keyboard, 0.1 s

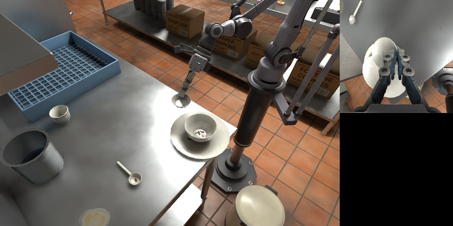R 37 538 599, -45 79 -43, 4 50 87, 3. Camera 655, -1 74 67, 100 2 0

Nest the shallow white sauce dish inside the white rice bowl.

> d8 r2 s12 i3 q2 x3
